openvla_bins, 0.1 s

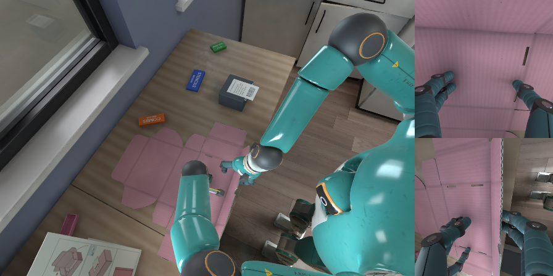R 89 125 784, -27 35 90, 89 44 10, 48, tips 0 -32 146, 12 33 147, -12 33 147. L -25 202 807, 4 46 89, -36 83 -42, 103, tips 0 61 146, 12 -60 147, -12 -59 147. Base. Camera 824, -4 -47 -88

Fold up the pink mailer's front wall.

120 125 130 128 128 128 63 128 128 128 128 128 128 128 128 128 128 128 128 128 128 128 176 128 126 128 128 129 128 128 129 128 128 128 128
